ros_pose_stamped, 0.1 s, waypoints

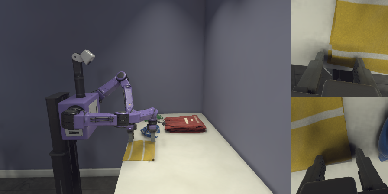R 541 101 828, 0 0 -100, 5 100 0, 53. L 371 110 828, 0 0 -100, -6 -100 0, 52. Base. Camera 528 -1280 1456, -2 98 -21, 100 2 -3
right_pose: {position: {x: 0.5406, y: 0.1010, z: 0.8277}, orientation: {x: -0.027, y: -1.000, z: 0.000, w: 0.002}}
right_gripper: {position: 0.0534}
left_pose: {position: {x: 0.3710, y: 0.1100, z: 0.8277}, orientation: {x: -1.000, y: 0.030, z: -0.001, w: 0.001}}
left_gripper: {position: 0.0516}
base: {forward: 0.0000, left: 0.0000, turn_left: 0.000}

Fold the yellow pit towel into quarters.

right_pose: {position: {x: 0.5405, y: 0.1013, z: 0.8251}, orientation: {x: -0.027, y: -1.000, z: -0.001, w: 0.001}}
left_pose: {position: {x: 0.3709, y: 0.1104, z: 0.8253}, orientation: {x: -1.000, y: 0.030, z: -0.003, w: 0.001}}
base: {forward: 0.0001, left: 0.0000, turn_left: 0.000}
